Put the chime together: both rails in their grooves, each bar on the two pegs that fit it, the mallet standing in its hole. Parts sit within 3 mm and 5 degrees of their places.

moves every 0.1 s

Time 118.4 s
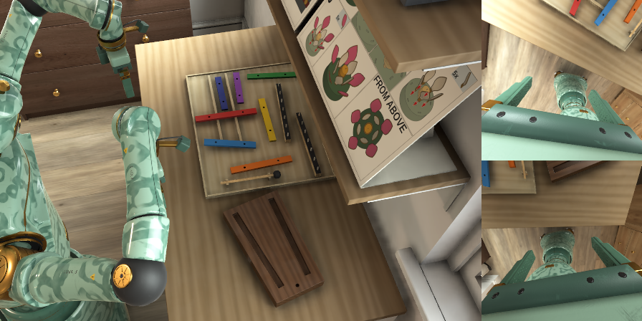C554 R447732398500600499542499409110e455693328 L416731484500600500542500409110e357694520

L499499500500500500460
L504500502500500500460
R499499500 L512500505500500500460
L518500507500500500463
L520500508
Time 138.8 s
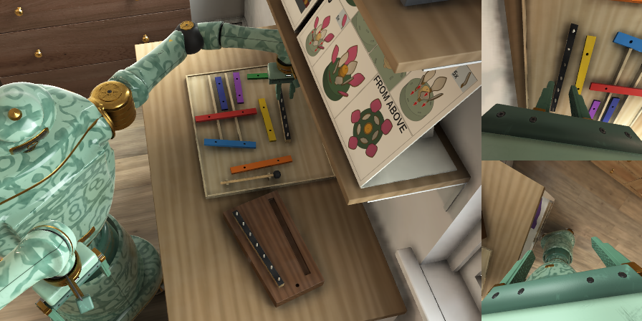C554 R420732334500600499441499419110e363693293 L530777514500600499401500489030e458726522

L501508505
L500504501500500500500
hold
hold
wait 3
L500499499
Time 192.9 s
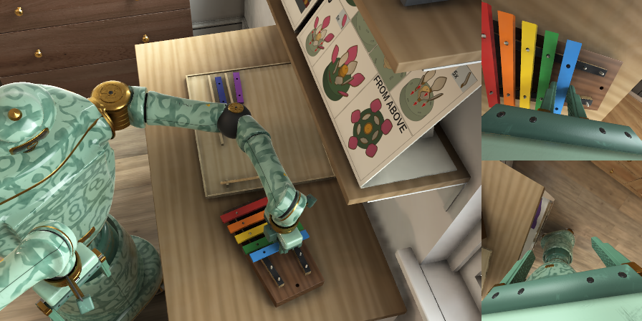C554 R420732334500600500441499419110e363693293 L524782388501600501544501410021e492734451

hold
L500503501
L500507502
L500508502
L500507501
L500506500
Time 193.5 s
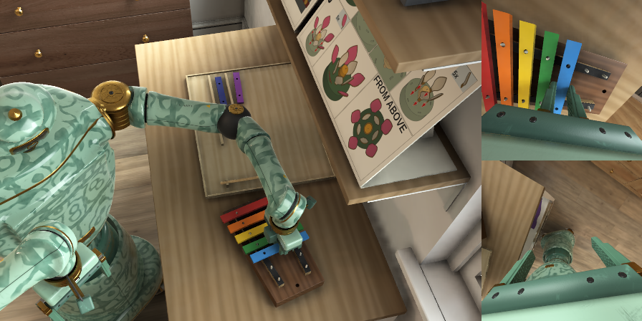C554 R420732334500600500441499419110e363693293 L524785388501600501545501410021e492736452

L499506500
L499506500
L500505500
L500503500
hold
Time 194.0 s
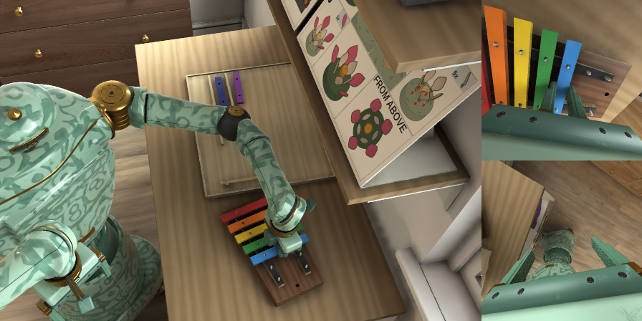C554 R420732334500600500441499419110e363693293 L524788388501600501544501410021e492737452

hold
L499502501
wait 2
L499503500500500500510
L499503500500500500505
L500501501
hold
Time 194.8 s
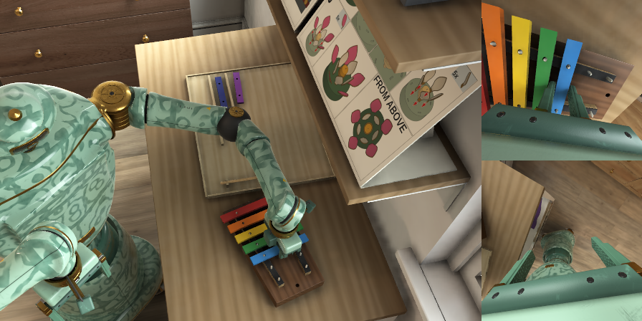C554 R420732334500600500441499419110e363693293 L524789388500600501544501410026e492738452

L500492501
L499482501
L497476508500503500500
L494476521500508500500
L491481536500513500500
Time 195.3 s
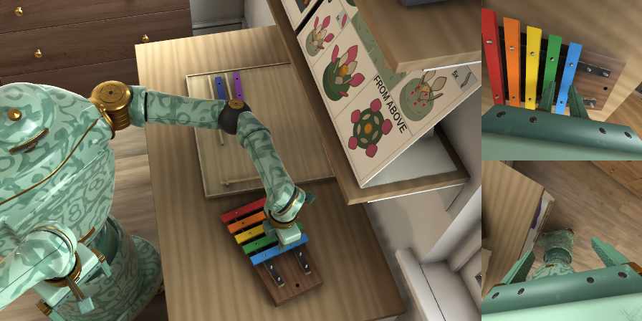C554 R420732334500600500441499419110e363693293 L523782390501600501542500409026e492734457

L488488547500516500500
L485494553500518500500e494503554
L484498556500519501500
L484499557501519501500
L485499556501519501500
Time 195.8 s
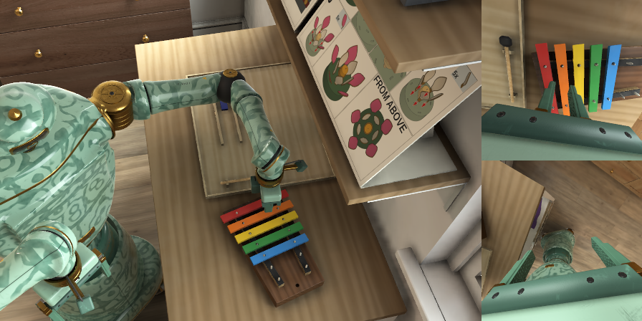C554 R420732334500600500441499419110e363693293 L515777418502600500509500400026e488734484

L485500556501519501500
L485500557501519500500
L485500557500519500500
L484500556500519501500
L484500556501519501500
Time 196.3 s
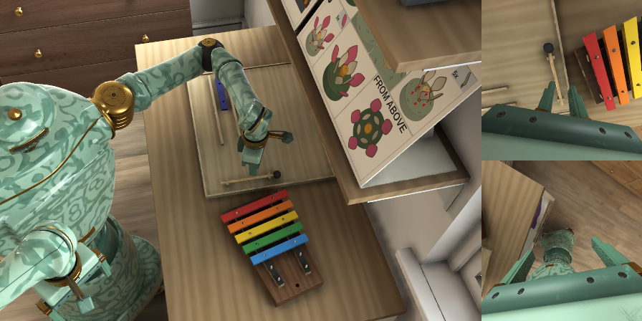C554 R420732334500600500441499419110e363693293 L506777447501600499475500403026e472729511

L485500557501519500500
L485499557501519500500
L485499557501519501500
L485499555501518501500e452487527
L485499556500518500500e450491523
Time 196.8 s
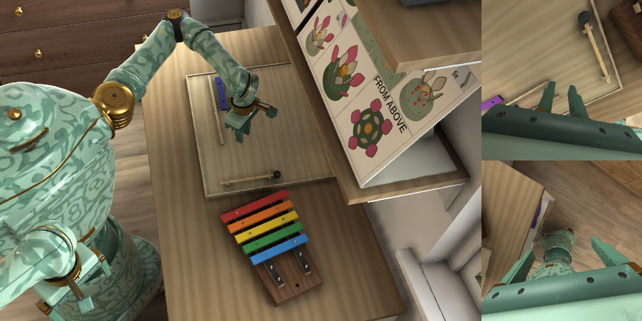C554 R420732334500600500441499419110e363693293 L498777473501600500446500416026e447719528

L485499556500519500500e451496519
L485499557501519500500e453501515
L485499556501519500500e456504511
L485500555501519500500e459507508
L485499555501519500500e463510505
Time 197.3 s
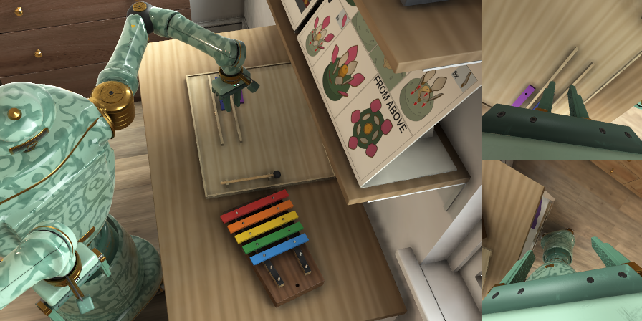C554 R420732334500600500441499419110e363693293 L489777502501600499421500438026e422720535

L485499555501518500500e468512503
L486501552501517500500e472513502
L488503548502516500500e478515501
L490506541502514500500e485516500
L492511533501512500500e490517499
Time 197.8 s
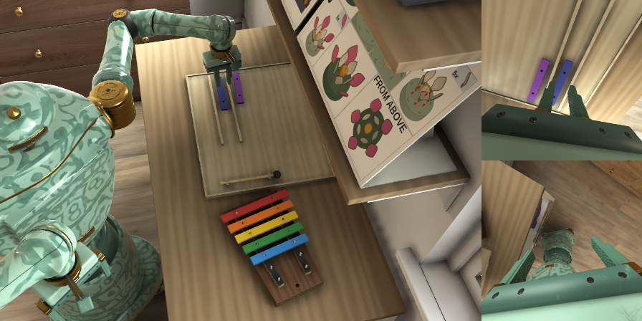C554 R420732334500600500441499419110e363693293 L480779530500600499405500468026e408728535

L494515524501510500500e493516499
L497518514501508500500e497516499
L498516507501505500500e499513499
L499510502e500508499
L500504500e500505499
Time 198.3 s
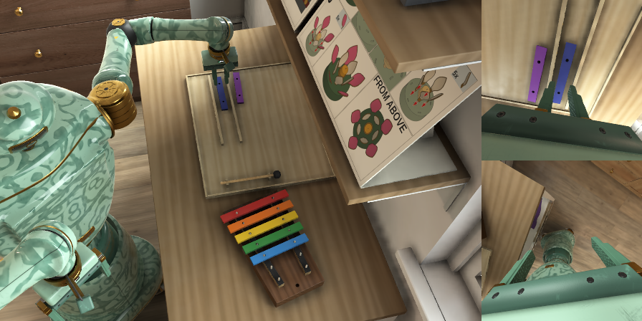C554 R420732334500600499441499419110e363693293 L478787537500600500402500480026e406735535

Le500501500
hold
hold
hold
L499509498
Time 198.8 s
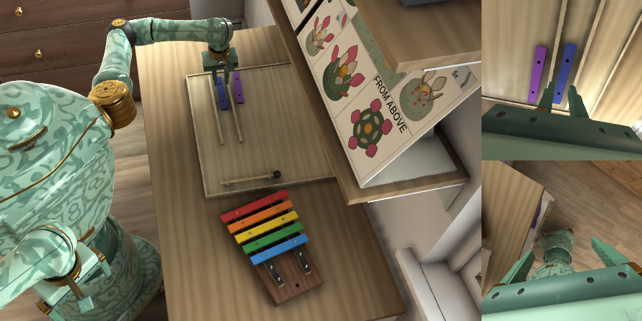C554 R420732334500600499441499419110e363693293 L478788537500600500402500480026e406735535

L498518498
L498519499
L499515500e499512498
L500512500e500511498
L500509500e500509498
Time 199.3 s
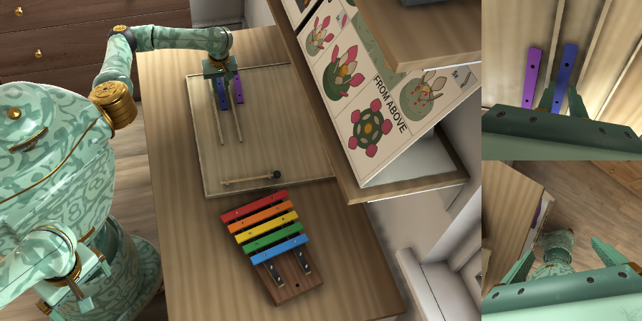C554 R420732334500600500441499419110e363693293 L477796536500600500402500480026e405740534

L500506500e500506499
L499505500e500502500
L499504501e499501500
L499503501
hold
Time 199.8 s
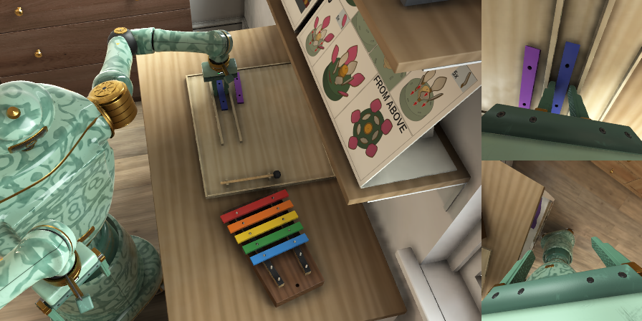C554 R420732334500600499441499419110e363693293 L477799536500600500402500480026e405742533

hold
L500500500500500500474
L500500500
hold
hold
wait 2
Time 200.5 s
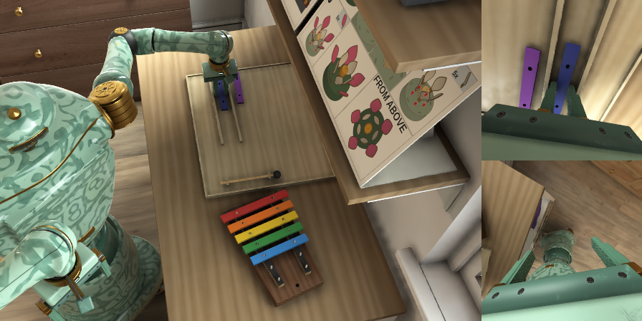C554 R420732334500600499441499419110e363693293 L477799536500600500402500480021e405742533

L500488500
L500476499500501500500
L500466495500504500500e502480503
L502461490500507500500e504478503
L506460477500510500500e509476503
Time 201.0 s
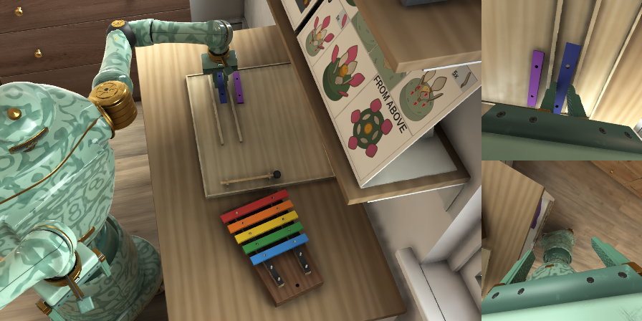C554 R420732334500600499441499419110e363693293 L477788535500600500401500483021e406734535

L510465465500512501500e517477502
L512477454500513501500e523483501
L514488447499513501500e528489500
L515495444499512500500e532493499
L515499444499512500500e538495496
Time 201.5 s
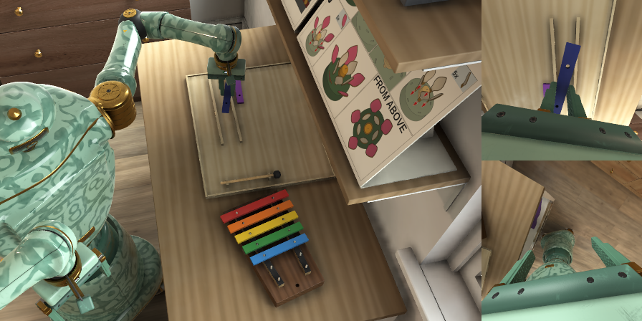C554 R420732334500600499441499419110e363693293 L484775514500600501400500505021e418726535

L516500443499512500500e543497493
L516500444500512500500e546498490
L515500444500513500500e546499488
L514500444499513500500e548500483
L515500444499512500500e549502479
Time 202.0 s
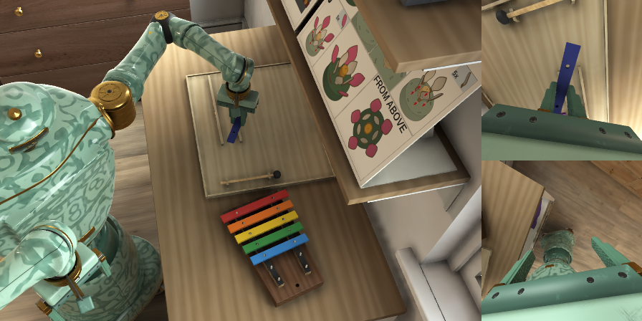C554 R420732334500600499441499419110e363693293 L495775482499600501405499530021e442725530

L516500444499512500500
L515500444499512499500
L515499444499513499500
L515499444500513499500
L516500444500512500500
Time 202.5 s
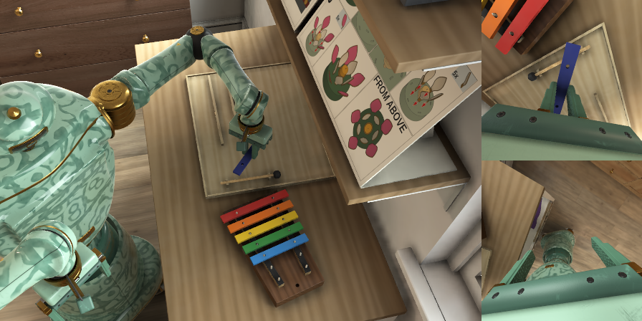C554 R420732334500600499441499419110e363693293 L504775453500600501414499551021e468726514

L516500444499512500500
L516499444499512499500
L516499445499513499500
L516499445500512499500
L516499444500512499500
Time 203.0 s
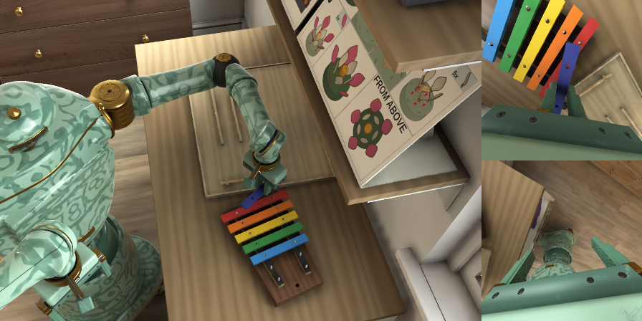C554 R420732334500600499441499419110e363693293 L513775423499600501427499569021e486729488

L516499445499513499500
L516499445499513499500
L516499447499512499500
L515500451499511498500
L514501455499510498500
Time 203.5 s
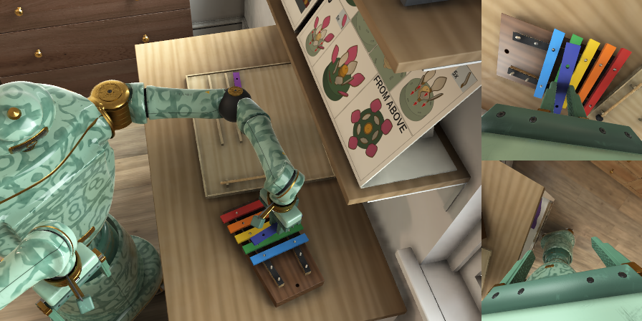C554 R420732334500600499441499419110e363693293 L522775395499600501444499583021e492730459

L512503462500508499500
L510504468500507499500
L508508477499506498500
L506512486499504499500
L504511495
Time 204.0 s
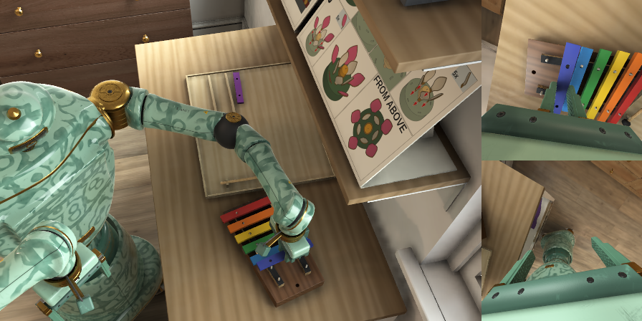C554 R420732334500600499441499419110e363693293 L527779380500600501455499589021e491733441

L502507499
L501503501500500499500
L500501501
L500500501
hold
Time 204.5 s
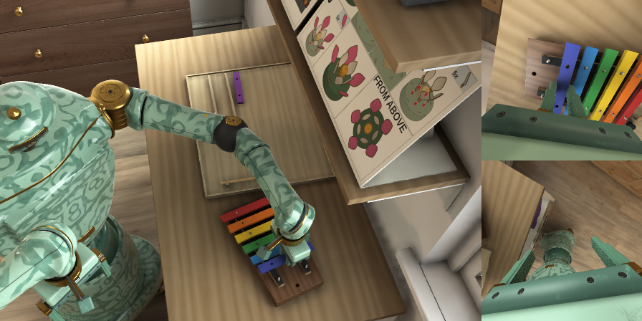C554 R420732334500600500441499419110e363693293 L528782380501600501455499589021e490734440

hold
hold
hold
L499499501
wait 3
L500502501
L500505501
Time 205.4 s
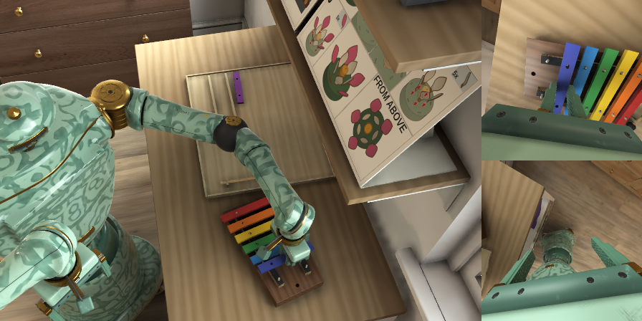C554 R420732334500600500441499419110e363693293 L528782380501600501455499589021e490734441

L500507501
L499506501
L499506500
L499506501
L500506501
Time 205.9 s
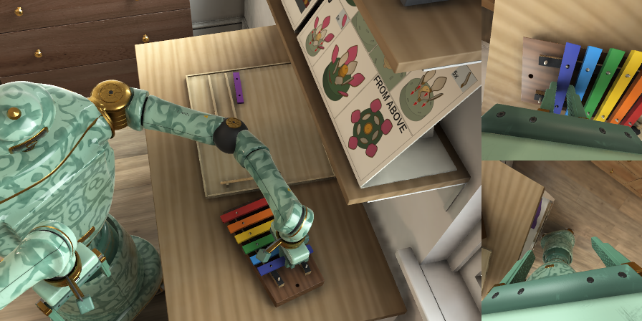C554 R420732334500600500441499419110e363693293 L528786380501600501455499590021e490736441

L500505501
L499503500500500500500
L499501500
hold
hold
L499501501500500500510
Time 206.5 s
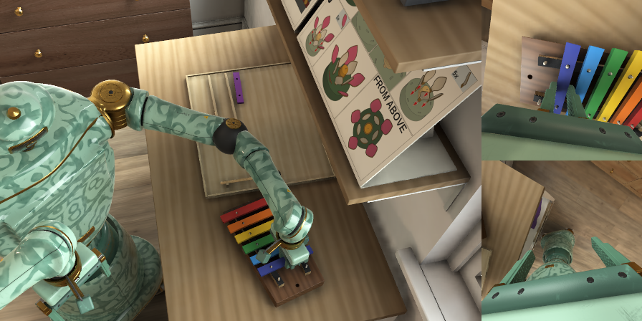C554 R420732334500600500441499419110e363693293 L528787380501600501455500589021e490737441

L499501501500500500505
hold
hold
L500493501
L500482501
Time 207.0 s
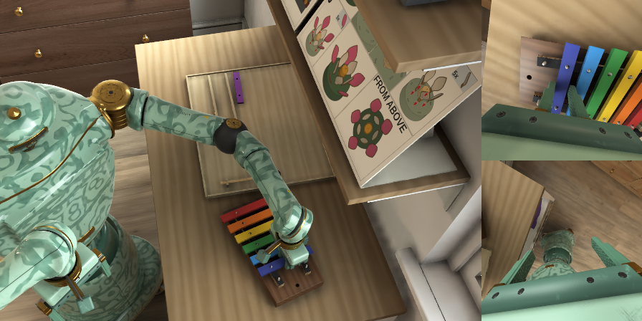C554 R420732334500600500441499419110e363693293 L528787380501600501455500590026e490737441

L498476509500499500500
L495478524500495500500e507486528
L493484539500492500506
L491490550500490501500
L490495555500489501500
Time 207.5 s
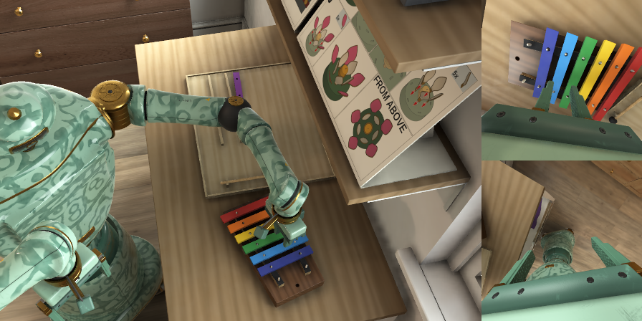C554 R420732334500600500441499419110e363693293 L525778394502600500447500585032e493732458

L490498557501488501500
L489500558501488501500
L489500558500488501500
L489500558500488501500
L490499558501488501500
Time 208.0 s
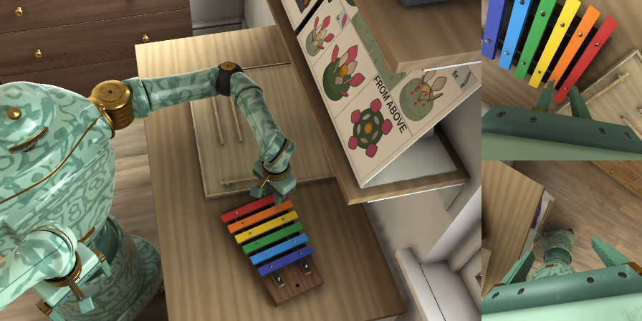C554 R420732334500600500441499419110e363693293 L518777424501600500430501571032e486730488

L490499558501488501500
L489500558500488501500
L489500558500487501500
L489500558501488501500
L490499557501488501500
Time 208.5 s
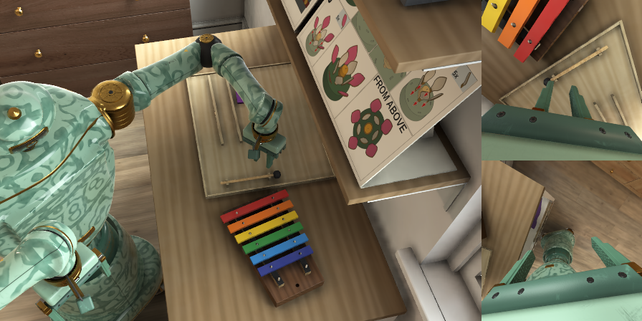C554 R420732334500600500441499419110e363693293 L512777453501600500416500554032e470727512

L490499558500488501500
L490500558500488500500
L490500558500488500500e461496527
L490499557501488500500
L490499557501488500500
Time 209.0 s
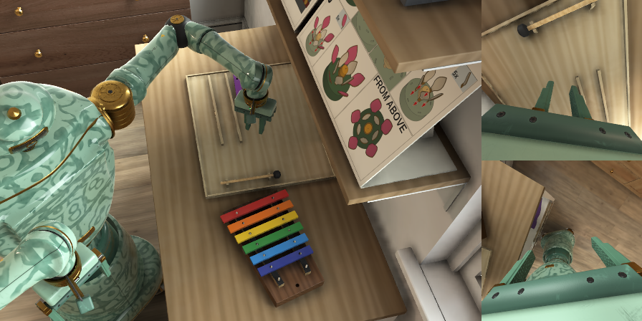C554 R420732334500600500441499419110e363693293 L506777483500600500406500534032e449724527

L490499557501488500500
L490499557500488500500e465498513
L490499556500489500500e469501510
L490499557500488500500e471502508
L490499557501488500500e475501506
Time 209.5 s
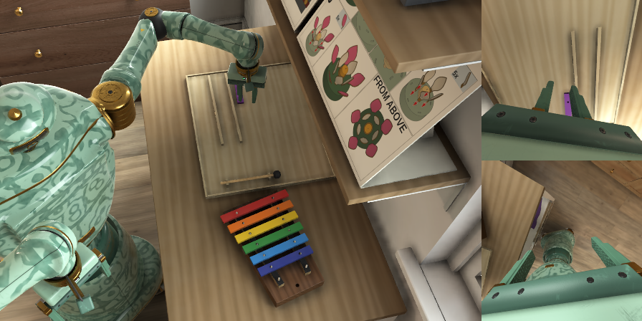C554 R420732334500600500441499419110e363693293 L499777513500600499401500513032e430723534

L490500556501488500500e480501504
L491501553501489500500e484502503
L492503548500490500500e487504502
L493507542500491500500e491505502
L494512534501493500500e494507501
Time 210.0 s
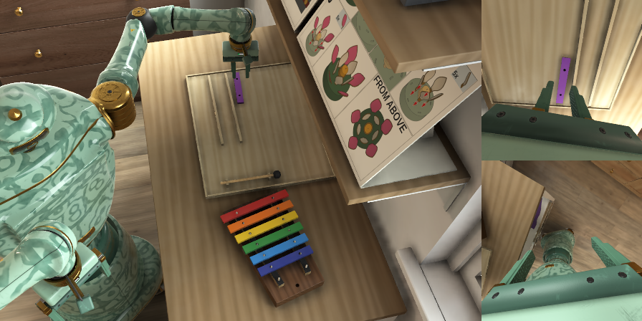C554 R420732334500600500441499419110e363693293 L494779539500600499400500494032e422725535

L496516524501494500500
L498518514501495500500
L499515506501497499500
L499510502
L500505501
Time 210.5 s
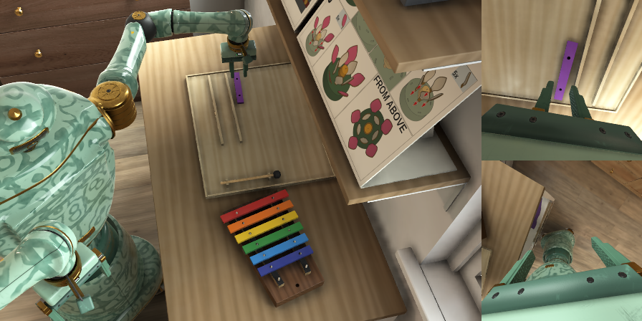C554 R420732334500600500441499419110e363693293 L492787546500600500401500486032e421728535

L500501500
hold
hold
hold
L499510499
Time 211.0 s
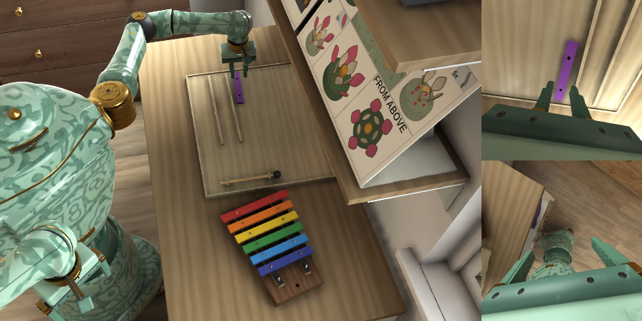C554 R420732334500600499441499419110e363693293 L492788546500600500401500487032e421728535

L498520498e499510500
L498521498e501510500
L499517499e501508500
L499513500500500500500e500508499
L500509500e500506499
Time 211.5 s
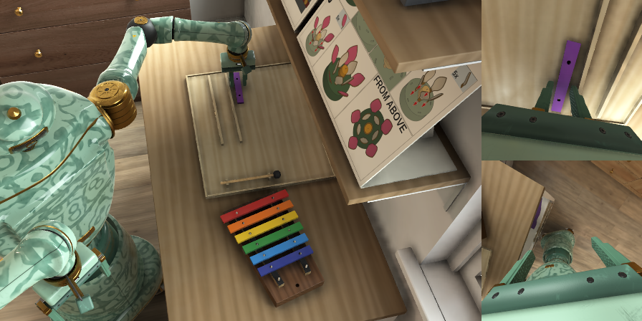C554 R420732334500600499441499419110e363693293 L492797545500600500401500487032e421733535

L500506500
L500503500
hold
hold
L500499500500500500468
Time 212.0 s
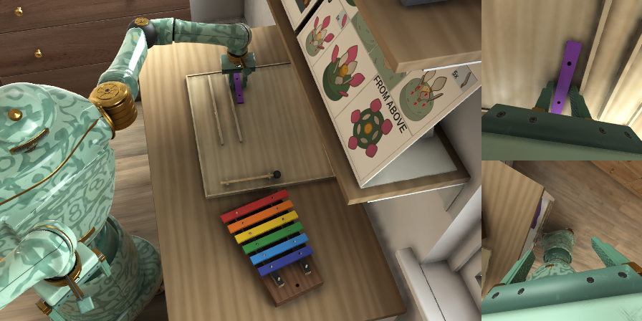C554 R420732334500600499441499419110e363693293 L492799545500600500401500487029e421734535

hold
hold
hold
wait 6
L500489499
L500477499500499500500
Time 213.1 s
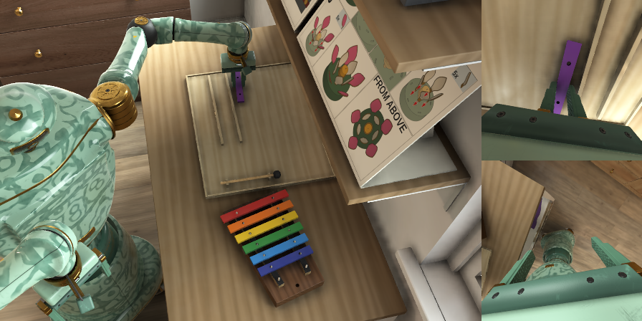C554 R420732334500600499441499419110e363693293 L492796545500600500401500486021e421733535

L500467496500495500500
L501463491500491500500
L503462480499488501500e503479500
L505464469499486501500e506479499
L507474458499485500500e509480498
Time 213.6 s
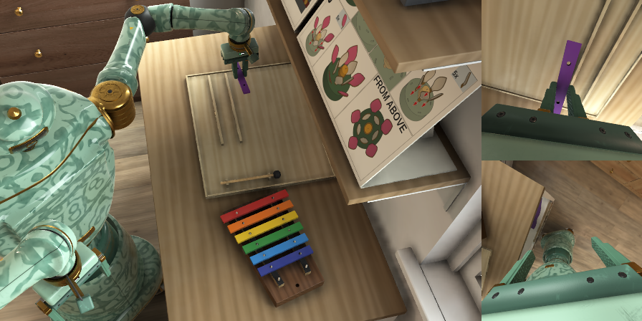C554 R420732334500600499441499419110e363693293 L493779538500600500405500470021e422723535

L508486449499484500500e514482496
L509494445499484500500e519486495
L509498445499484500500e523491494
L509500444499484500500e526493493
L509501444499485500500e528495492
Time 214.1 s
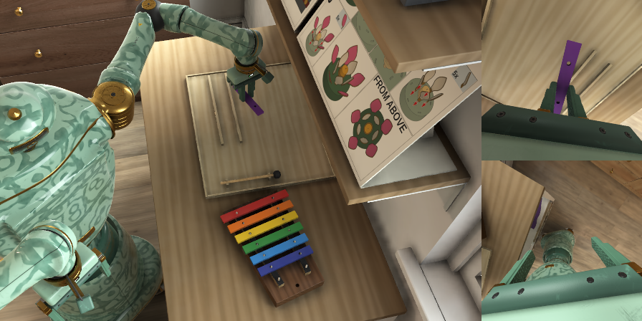C554 R420732334500600499441499419110e363693293 L500775507500600501419501441021e431716533

L509500445499485500500e531499490
L509500445499484500500e534502488
L509500445499484500500e536506486
L509500445499484500500
L509500446499484500500
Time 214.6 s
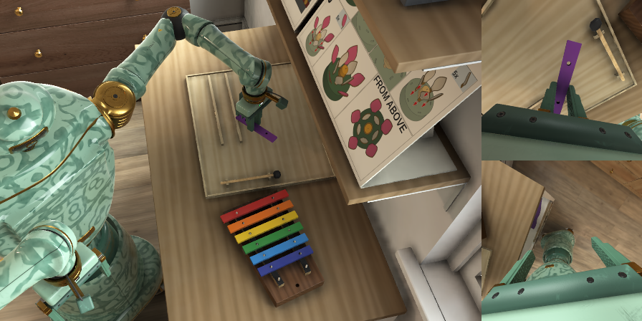C554 R420732334500600499441499419110e363693293 L506775479500600500439500421021e450717526

L509500446499484500500
L509499445499484500500
L509499445499484500500
L509499446500484500500
L509499446500484500500
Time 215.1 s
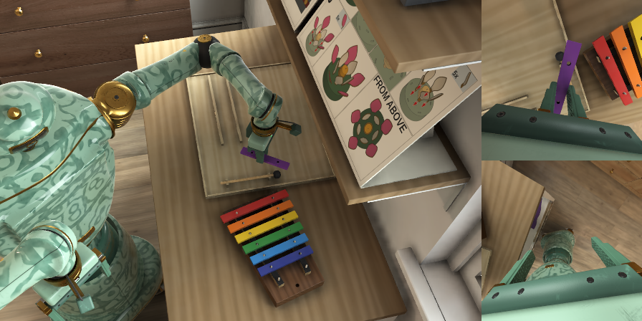C554 R420732334500600499441499419110e363693293 L513775450500600500464500407021e471729511

L509500446500484499500
L509500445500484499500
L509499445499484499500
L509499446499484500500
L509499446500484500500
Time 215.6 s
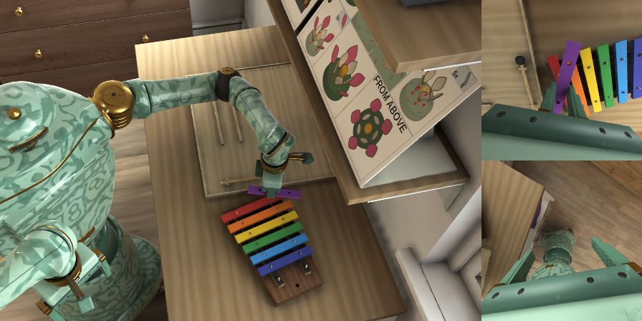C554 R420732334500600499441499419110e363693293 L519775421500600500493500400021e486737486

L509499446500484499500
L509499446499484499500
L509500447499484499500
L510500447500484499500
L509500448500485499500
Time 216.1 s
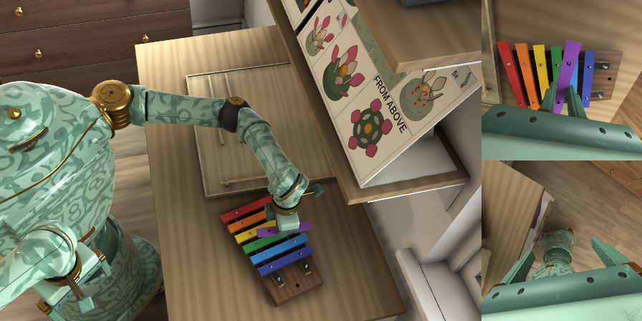C554 R420732334500600499441499419110e363693293 L525775393500600502521501402021e492736458

L508500453499486499500
L508501458499487499500
L507503464499489499500
L506506469500490499500
L505509478500492499500
